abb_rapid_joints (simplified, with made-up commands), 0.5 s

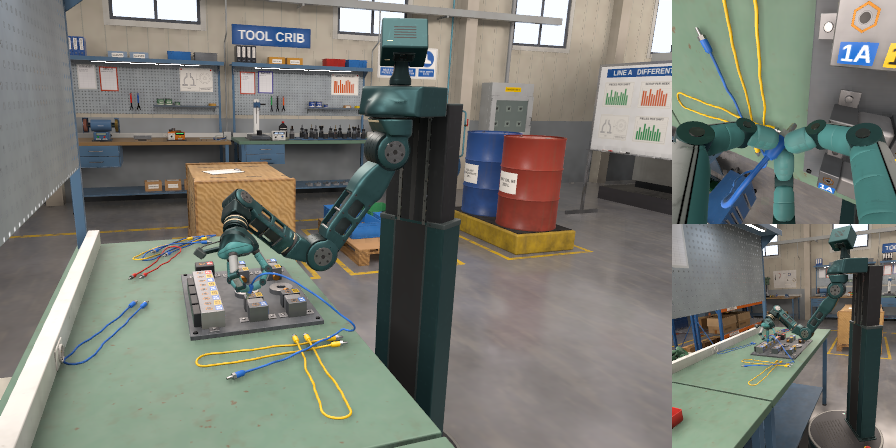R joints 31 29 102 59 -99 156, 518 -79 955, 9 45 -89, -86 -42 -30, 9, tips 0 -15 136, 9 5 134, -12 7 136. Torso joints 640. Base. Camera 1268 820 1414, -74 -63 -24, -65 76 2
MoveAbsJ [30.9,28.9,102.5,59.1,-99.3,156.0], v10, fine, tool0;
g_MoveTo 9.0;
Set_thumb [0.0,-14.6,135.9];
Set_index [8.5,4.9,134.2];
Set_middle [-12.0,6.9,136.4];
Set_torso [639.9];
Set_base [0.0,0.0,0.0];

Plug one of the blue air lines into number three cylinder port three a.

MoveAbsJ [38.7,23.2,105.8,62.3,-100.1,161.0], v150, fine, tool0;
g_MoveTo 0.3;
Set_thumb [0.0,-7.6,130.9];
Set_index [9.5,4.9,136.2];
Set_middle [-3.0,-2.1,127.4];
